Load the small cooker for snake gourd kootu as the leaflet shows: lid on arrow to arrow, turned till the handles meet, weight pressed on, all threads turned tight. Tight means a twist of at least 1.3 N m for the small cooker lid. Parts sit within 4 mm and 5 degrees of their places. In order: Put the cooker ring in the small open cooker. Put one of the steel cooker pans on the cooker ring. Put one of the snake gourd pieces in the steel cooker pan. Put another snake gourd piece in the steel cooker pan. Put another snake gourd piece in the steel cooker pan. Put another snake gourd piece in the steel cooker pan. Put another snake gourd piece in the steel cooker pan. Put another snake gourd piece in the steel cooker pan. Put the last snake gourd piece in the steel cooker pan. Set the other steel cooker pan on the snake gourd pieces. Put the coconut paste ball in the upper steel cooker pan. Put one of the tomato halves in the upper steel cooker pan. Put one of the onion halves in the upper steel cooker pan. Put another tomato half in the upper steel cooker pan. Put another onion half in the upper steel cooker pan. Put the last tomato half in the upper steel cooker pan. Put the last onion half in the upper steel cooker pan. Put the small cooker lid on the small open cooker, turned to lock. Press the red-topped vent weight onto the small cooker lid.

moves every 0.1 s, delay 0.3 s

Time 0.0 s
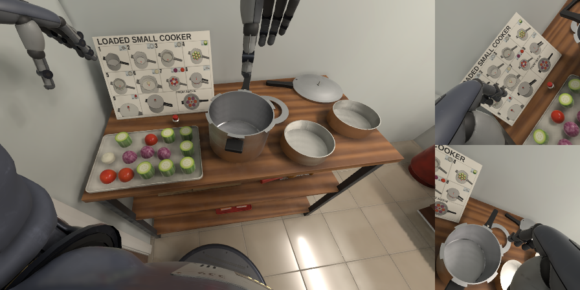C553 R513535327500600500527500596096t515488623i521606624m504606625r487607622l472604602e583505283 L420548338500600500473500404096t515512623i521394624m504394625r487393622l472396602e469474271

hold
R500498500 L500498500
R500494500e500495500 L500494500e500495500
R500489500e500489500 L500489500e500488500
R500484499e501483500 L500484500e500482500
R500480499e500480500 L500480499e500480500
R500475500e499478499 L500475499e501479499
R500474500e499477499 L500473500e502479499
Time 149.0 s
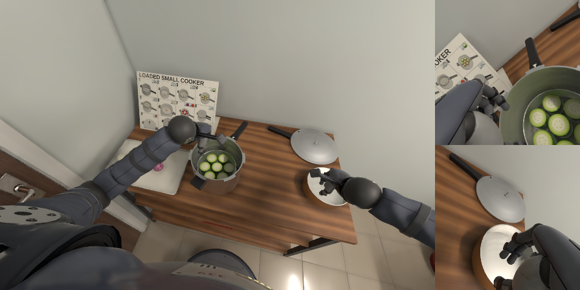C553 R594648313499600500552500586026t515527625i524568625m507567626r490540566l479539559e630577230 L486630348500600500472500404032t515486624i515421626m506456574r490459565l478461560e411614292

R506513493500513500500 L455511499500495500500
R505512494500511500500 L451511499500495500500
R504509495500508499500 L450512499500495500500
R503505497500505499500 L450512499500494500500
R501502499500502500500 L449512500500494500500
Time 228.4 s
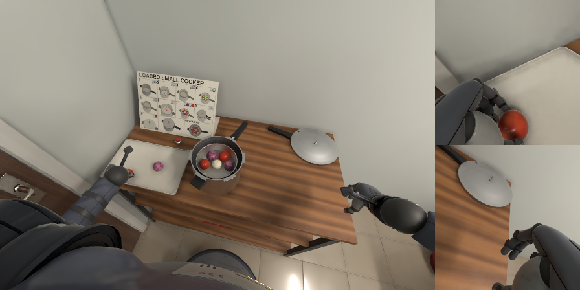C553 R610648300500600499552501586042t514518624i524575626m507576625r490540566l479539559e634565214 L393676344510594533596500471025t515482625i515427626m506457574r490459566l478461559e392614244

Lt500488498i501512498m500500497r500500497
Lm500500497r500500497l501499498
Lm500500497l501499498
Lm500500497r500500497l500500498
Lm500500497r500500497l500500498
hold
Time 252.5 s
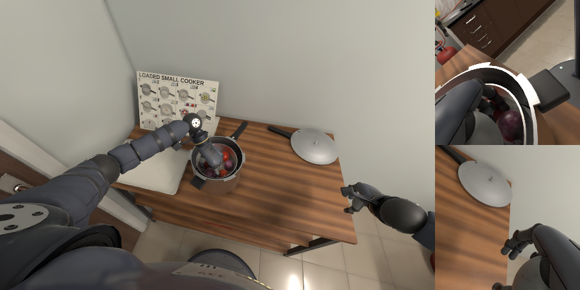C553 R610648300500600499552501586042t514518624i524575626m507576625r490540566l479539559e634565214 L490658334490599486419500559031t514485624i515423626m507455562r489457556l478459551e418604307

Lm500500505r500500503l500500502
Lr500500502
L500499500r500500502l501500502
L500493500m500500501r500500502
L500485500l501500502
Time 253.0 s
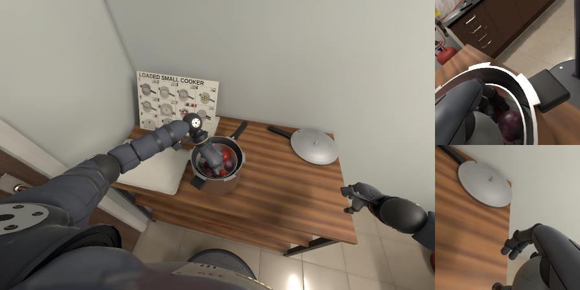C553 R610648300500600499552501586042t514518624i524575626m507576625r490540566l479539559e634565214 L490658334490599486419500559030t514485624i514423626m507457573r490459564l478460557e418604307

L499471500r500500501
L500459501
L506456507501503499500l500501501
L514460515503507497500
L523471525505511496500
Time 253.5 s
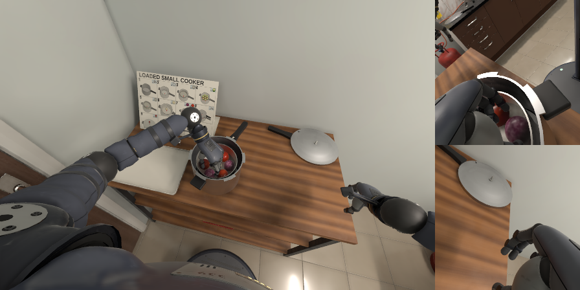C553 R610648299500600499552501586042t514518624i524575626m507576625r490540566l479539559e634565214 L489649334490599486419500558030t514485624i515423626m507457574r490459566l479460559e416603308

L528482532506513495500
L527489530506512495500
L522491524505510495500
L514494516504507496500
L507497510502504498500
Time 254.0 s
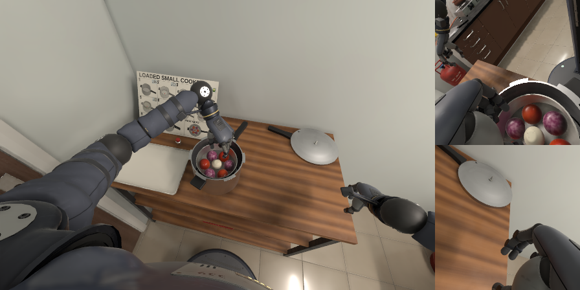C553 R610648299500600499552501586042t514518624i524575626m507576625r490540566l479539559e633565214 L500632346496600495430501571030t514485624i515423626m507457574r490459566l478461560e426595317

L503499505501502499500
hold
hold
hold
hold
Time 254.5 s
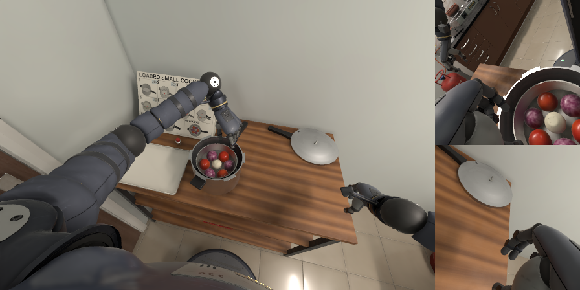C553 R610648300500600499552501586042t514518624i524575626m507576625r490540566l479539559e634565214 L506630352500600500437501578030t514485624i515423626m507457574r490459566l478461560e436591322

B500500495
B500500488
B500500478
R501500499 B500500469
B500500460
L502499499 B500500453
R501500499 B500500446
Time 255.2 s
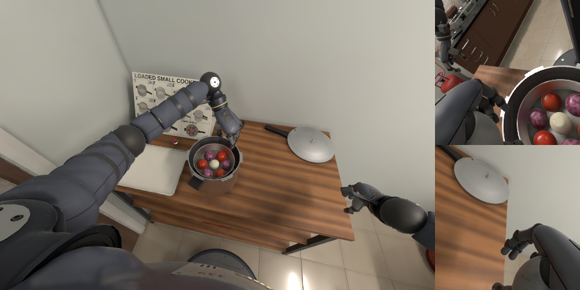C553 R610648299500600499552501586042t514518624i524575626m507576625r490540566l479539559e634565214 L506630352501600500437501578030t514485624i515423626m507457574r490459566l478461560e437591322

B500500440
B500500434
R500500499 B500500429
B500500424
B500500421
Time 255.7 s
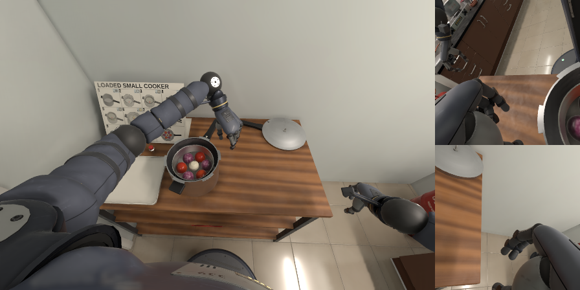C553 R610648299500600499552501586042t514518624i524575626m507576625r490540566l479539559e633565210 L506630352500600500437501578030t514485624i515423626m507457574r490460566l478461560e439591323

L501500499 B500500419
B500500418
B500500417
L499500500 B500500418
B500500419
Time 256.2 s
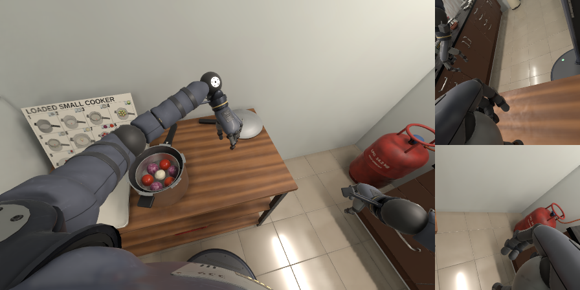C553 R610648299500600499552501586042t514518624i524575626m507576625r490540566l479539559e633565214 L506630352500600500437500578030t514485624i515423626m507457574r490460566l478461560e437591322

B500500422
B500500426
B500500431
B500500436
B500500442
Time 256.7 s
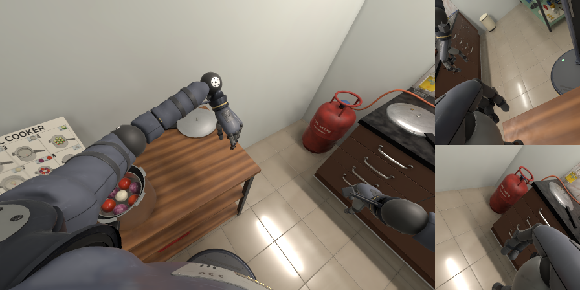C553 R610648299500600499552501586042t514518624i524575626m507576625r490540566l479539559e633565214 L506630352500600500437500578030t514485624i515423626m507457574r490459566l478461560e437591322

L499500500 B500500449
B500500457
B500500465
L498500500 B500500473
R499500501 B500500482
